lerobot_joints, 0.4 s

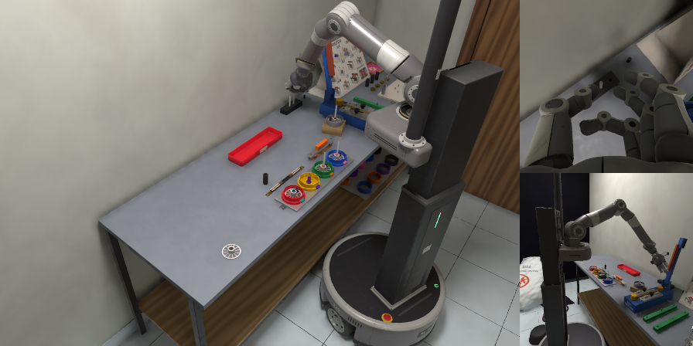R joints -23 58 -24 90 -29 7 152, 806 -7 931, 54 -26 -80, -38 -93 4, 24, tips 0 -25 176, 30 37 179, 0 22 178, -30 -25 126. Torso joints 876. Base. Camera -777 1211 1949, 66 -41 -62, -53 -85 0
{"j1.pos": -23.5, "j2.pos": 58.2, "j3.pos": -24.4, "j4.pos": 89.7, "j5.pos": -29.3, "j6.pos": 6.6, "j7.pos": 152.1, "grip.pos": 16, "thumb_x.pos": 0.0, "thumb_y.pos": -25.0, "thumb_z.pos": 175.7, "index_x.pos": 30.3, "index_y.pos": 36.5, "index_z.pos": 178.6, "middle_x.pos": 0.0, "middle_y.pos": 22.2, "middle_z.pos": 178.0, "ring_x.pos": -30.3, "ring_y.pos": -25.0, "ring_z.pos": 125.6, "t1.pos": 875.6, "forward.pos": 0.0, "left.pos": 0.0, "turn_left.pos": 0.0}

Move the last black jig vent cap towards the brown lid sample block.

{"j1.pos": -17.5, "j2.pos": 60.2, "j3.pos": -21.3, "j4.pos": 84.8, "j5.pos": -29.8, "j6.pos": 8.2, "j7.pos": 148.5, "grip.pos": 16, "thumb_x.pos": 0.0, "thumb_y.pos": -25.2, "thumb_z.pos": 175.7, "index_x.pos": 30.3, "index_y.pos": 36.7, "index_z.pos": 178.4, "middle_x.pos": 0.0, "middle_y.pos": 22.1, "middle_z.pos": 178.1, "ring_x.pos": -30.3, "ring_y.pos": -25.1, "ring_z.pos": 126.2, "t1.pos": 875.5, "forward.pos": 0.0, "left.pos": 0.0, "turn_left.pos": 0.0}
